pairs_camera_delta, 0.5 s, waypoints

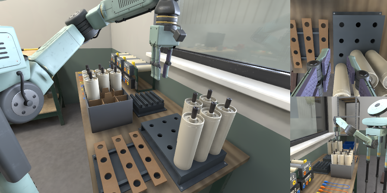R 55 -83 481, -6 90 44, 89 -15 43, 28. Base. Camera 403, 5 -90 -44

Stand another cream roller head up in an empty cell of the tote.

position x=+113 y=+36 z=-38 rotation rx=+0.1 ry=+0.3 rz=-0.6 | base forward=+0 left=+0 turn_left=+0.0
